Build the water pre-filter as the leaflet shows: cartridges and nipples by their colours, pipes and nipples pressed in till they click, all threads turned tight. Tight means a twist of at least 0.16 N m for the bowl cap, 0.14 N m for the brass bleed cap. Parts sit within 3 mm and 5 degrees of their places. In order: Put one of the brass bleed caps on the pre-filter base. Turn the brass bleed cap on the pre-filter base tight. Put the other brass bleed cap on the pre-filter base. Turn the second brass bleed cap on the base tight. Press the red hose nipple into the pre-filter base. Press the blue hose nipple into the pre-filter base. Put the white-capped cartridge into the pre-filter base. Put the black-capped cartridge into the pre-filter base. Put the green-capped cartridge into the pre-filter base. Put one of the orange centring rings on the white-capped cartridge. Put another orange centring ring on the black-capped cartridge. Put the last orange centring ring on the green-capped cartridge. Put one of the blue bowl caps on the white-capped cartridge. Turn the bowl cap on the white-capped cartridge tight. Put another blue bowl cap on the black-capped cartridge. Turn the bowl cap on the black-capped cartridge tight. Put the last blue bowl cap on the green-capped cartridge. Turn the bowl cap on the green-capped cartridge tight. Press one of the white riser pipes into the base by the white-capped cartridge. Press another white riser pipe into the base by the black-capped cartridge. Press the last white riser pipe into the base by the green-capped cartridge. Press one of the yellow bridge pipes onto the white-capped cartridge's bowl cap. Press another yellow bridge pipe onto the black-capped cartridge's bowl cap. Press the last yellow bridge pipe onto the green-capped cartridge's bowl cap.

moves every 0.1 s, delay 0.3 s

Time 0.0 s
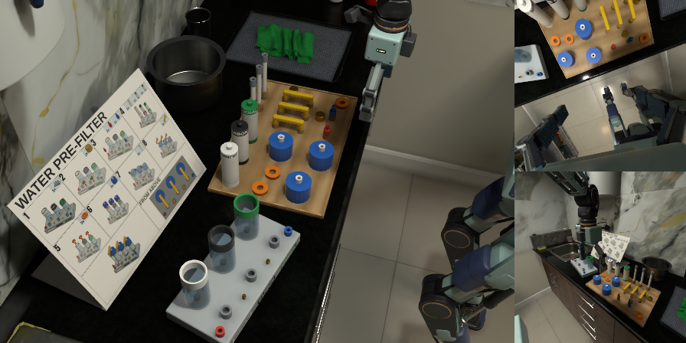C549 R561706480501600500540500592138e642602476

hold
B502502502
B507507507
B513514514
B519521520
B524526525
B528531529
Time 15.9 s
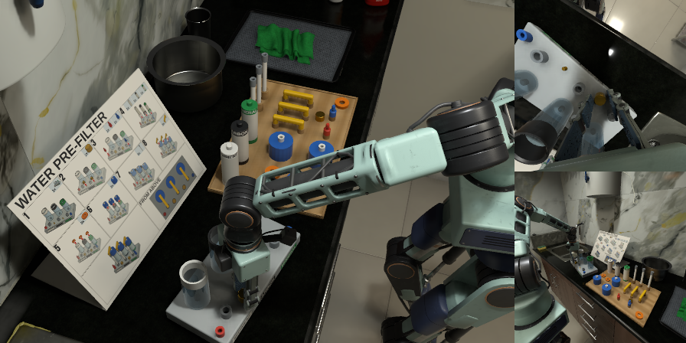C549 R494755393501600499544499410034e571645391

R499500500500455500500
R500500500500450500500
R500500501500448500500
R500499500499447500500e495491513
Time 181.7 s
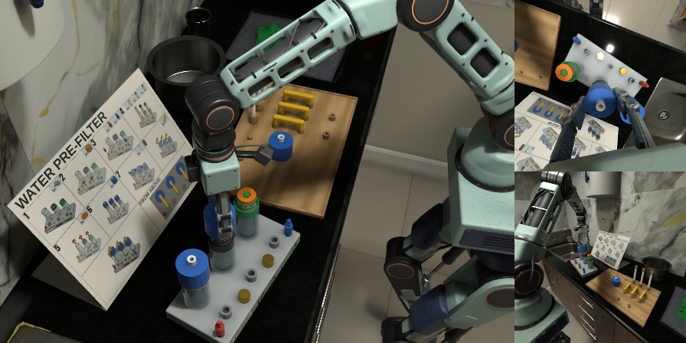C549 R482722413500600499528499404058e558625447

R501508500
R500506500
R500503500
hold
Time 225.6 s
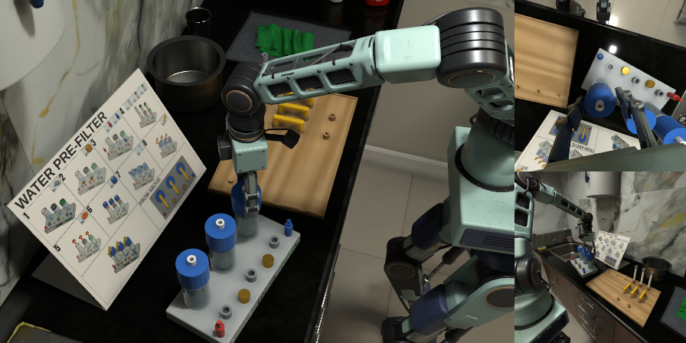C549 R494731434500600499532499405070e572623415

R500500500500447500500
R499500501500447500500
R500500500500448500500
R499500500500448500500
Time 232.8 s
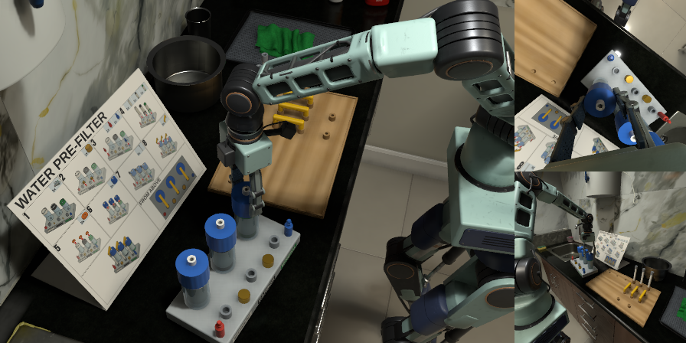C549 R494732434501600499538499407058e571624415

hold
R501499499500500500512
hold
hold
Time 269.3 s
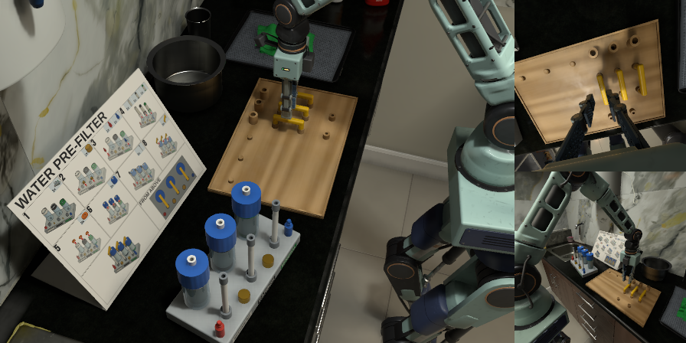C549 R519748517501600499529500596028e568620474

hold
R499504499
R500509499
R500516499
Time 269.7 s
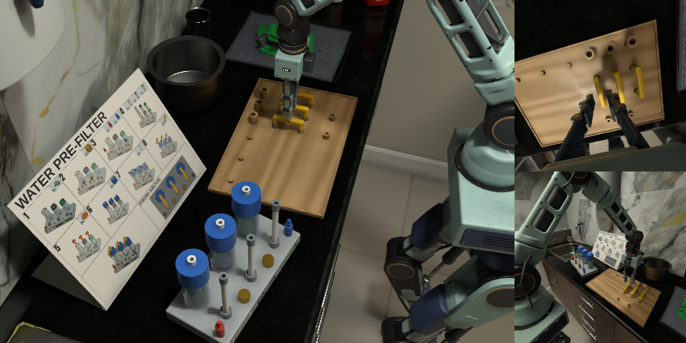C549 R519748518500600500530500596028e568620474

R500520500500500501500
R500518500e491508502
R500512501e493506500
R500506500e497503500
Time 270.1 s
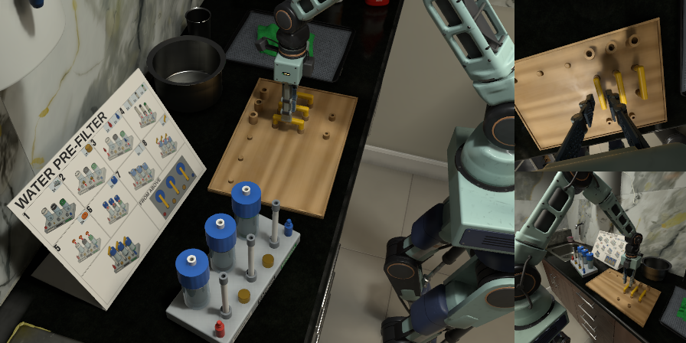C549 R519753518500600500530500596028e565623476

Re500501500
hold
R500500500500500500472
R500500500
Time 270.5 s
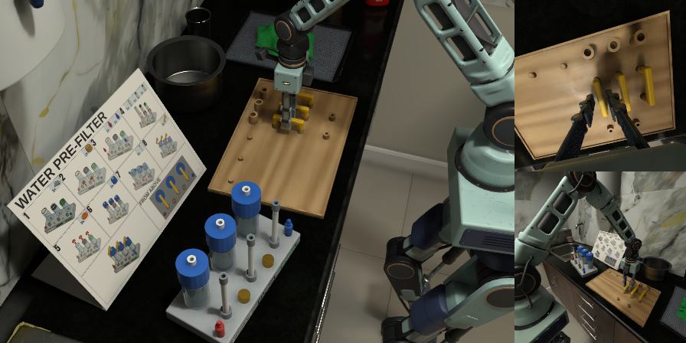C549 R519758518500600500530500596028e563625476

hold
hold
hold
hold
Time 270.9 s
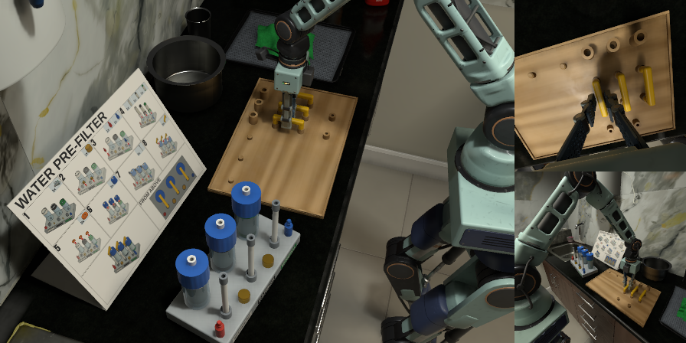C549 R519758518500600500530500596013e563625476

hold
hold
R500493500
R500484499
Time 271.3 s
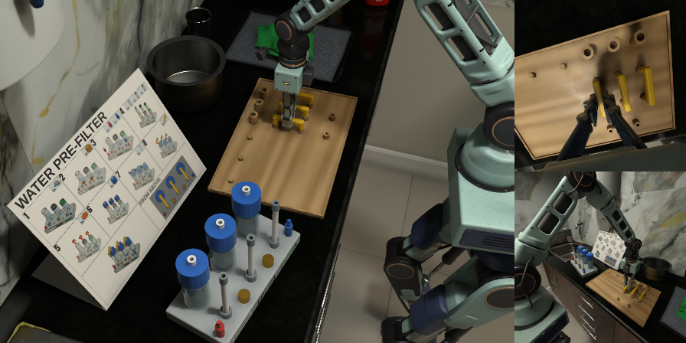C549 R519758518500600500530500596012e563625476

R499470495
R497459489
R491455474500502499500
R486459458500503499500
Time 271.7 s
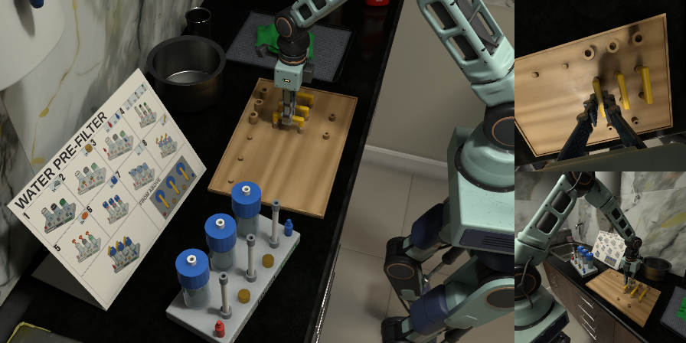C549 R519753518500600500529500596012e567621473

R482468446500503500500
R481476442500503500500
R480479441499504500500
R480479440499504500500
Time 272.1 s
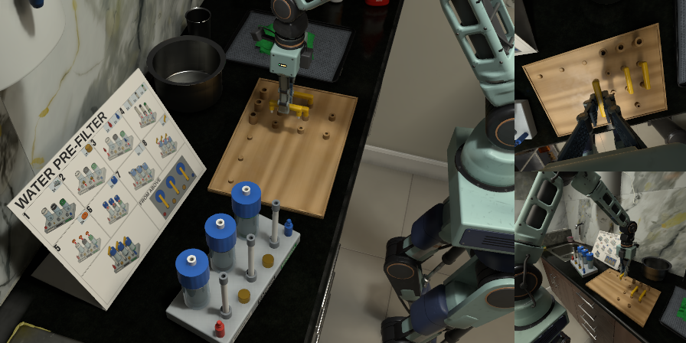C549 R514734504499600501532499595012e575613462

R480479440499503500500
R480479441500503500500
R480479441500504500500
R480479440499504500500
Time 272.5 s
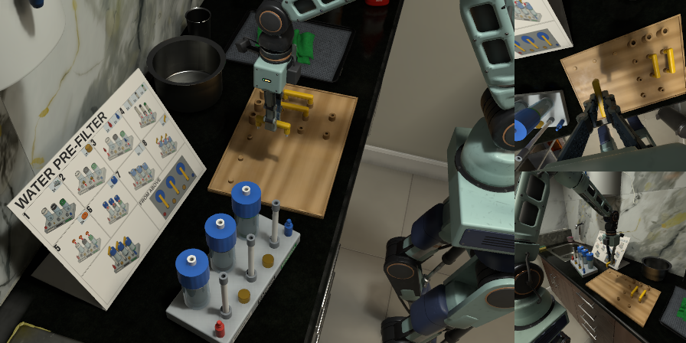C549 R506725477500600501537499593012e578610451

R481480440499503500500
R480479440499503500500
R480479440499504500500
R481480441499504500500
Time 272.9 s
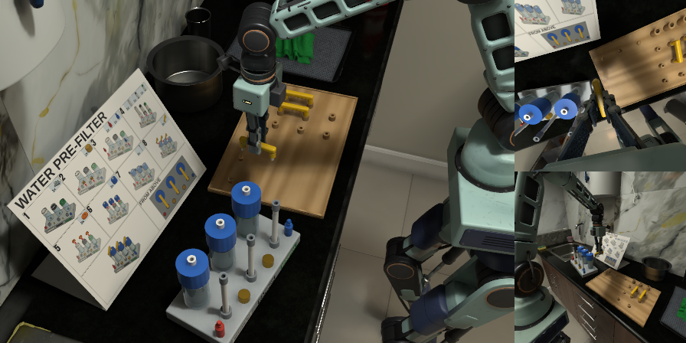C549 R497715451500600501542499591012e578611443

R480480440500503501500
R480483440500503501500
R480494440499503500500
R480507441499502500500
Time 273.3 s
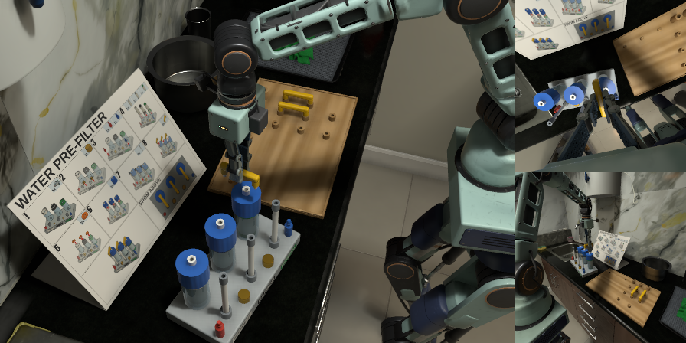C549 R489706425501600501547499588012e572616434

R483520449
R487526461499501501500
R491522475
R495514486
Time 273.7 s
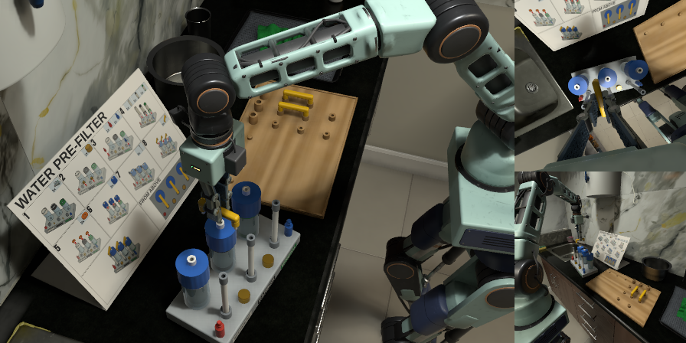C549 R480705398501600501551499586012e562628423

R498506494
hold
hold
hold
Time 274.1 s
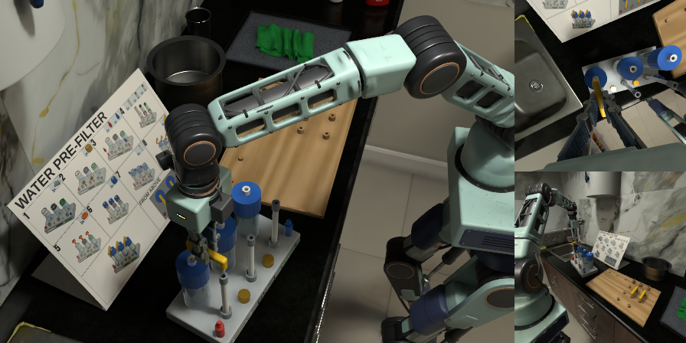C549 R477713388501600500551499586012e559633419

hold
R500504501501499500500
R500509501
R500512500
R500511500
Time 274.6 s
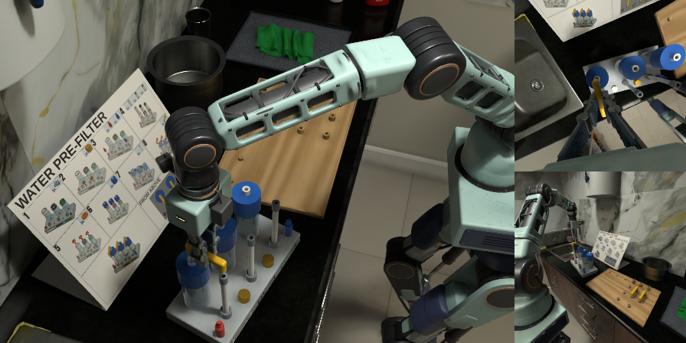C549 R477713388500600500551500586012e559633419

R500511500
R501512501501500500500
R501512501
R502517501501500498500
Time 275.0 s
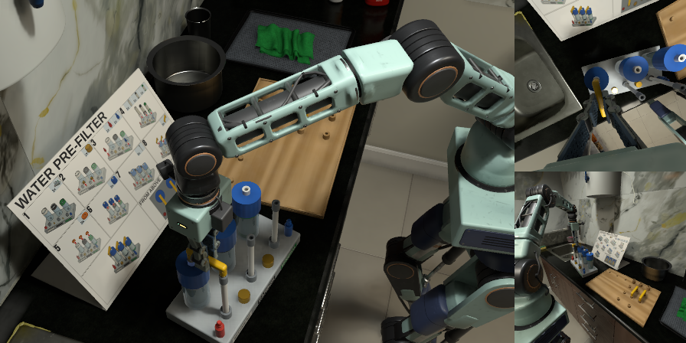C549 R477718389500600501551499586012e558634418

R502521501
R502524501
R502525501
hold
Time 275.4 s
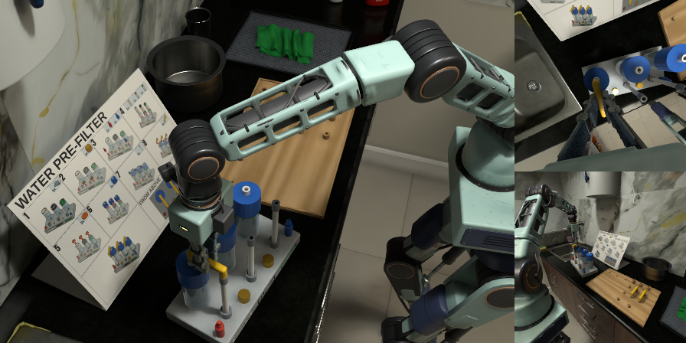C549 R477719389500600501551500586012e558634418

hold
R502518501
R501512501501500499500
R501505500
R500499500501500500500
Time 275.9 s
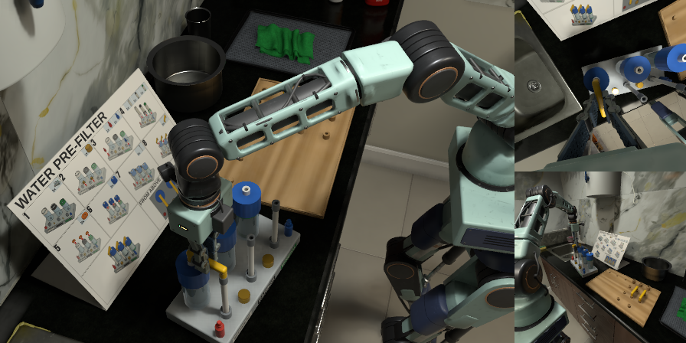C549 R477719389500600500551500586012e558634418

R500498500
hold
hold
R500498500501500500514
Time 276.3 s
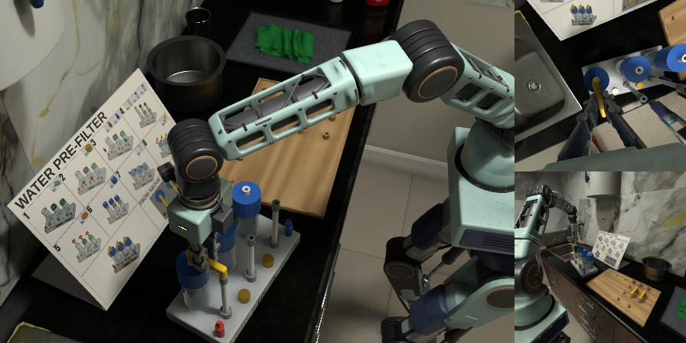C549 R477719389500600501551500586012e558634418

hold
hold
hold
hold
hold
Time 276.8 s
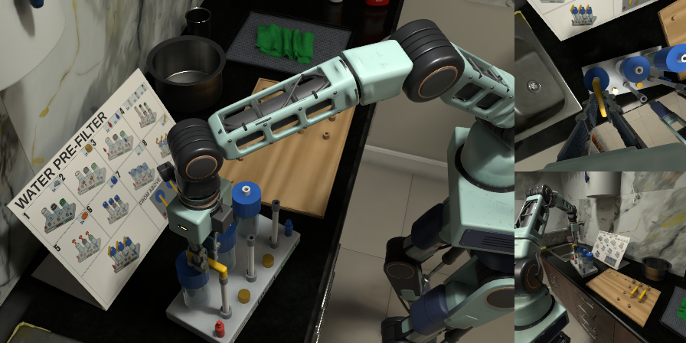C549 R477718389500600501551499586025e558633418

R500497500
R500490500
R501481503
R502471508
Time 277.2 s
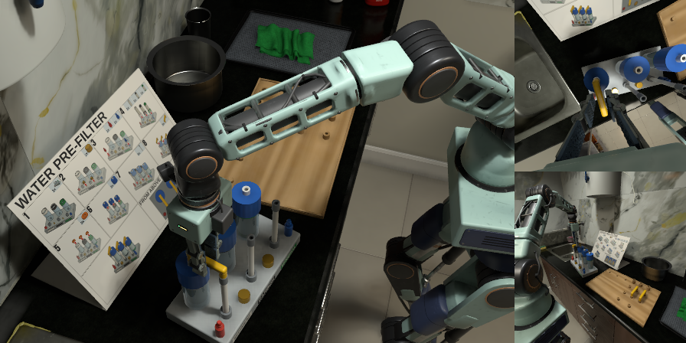C549 R477718389500600501551499586026e558634418

R506473519500499500500e512484508
R511487534500498500500
R516501547500497500500
R518509557500497500500
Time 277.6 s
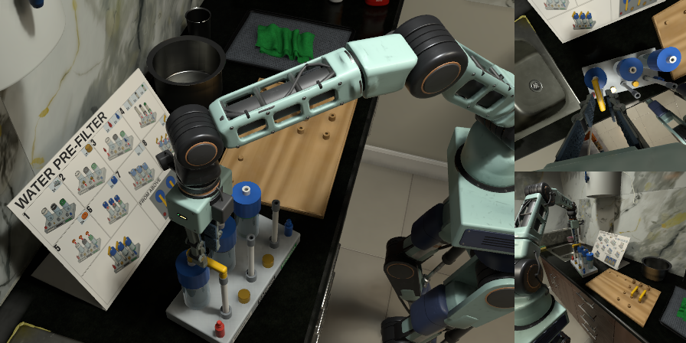C549 R478708391499600501550499586027e561629420

R519513560500497499500
R519514561500497499500
R520514561500497499500
R520514561500497500500
